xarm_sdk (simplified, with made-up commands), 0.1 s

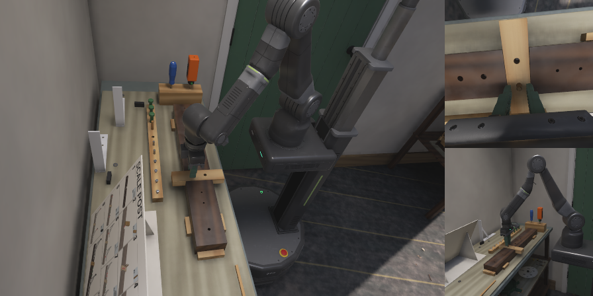R 472 168 89, -1 0 -100, 0 100 0, 26. Base. Camera 645 829 871, -27 -67 -69, -96 21 17
arm.set_servo_cartesian([472.0, 168.1, 88.8, 180.0, -0.8, -179.9])
arm.set_gripper_position(198)
base.move(0.0, 0.0, 0.0)

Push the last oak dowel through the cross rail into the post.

arm.set_servo_cartesian([481.4, 143.6, 105.2, 179.9, -0.9, -179.9])
base.move(-0.1, 0.1, 0.0)
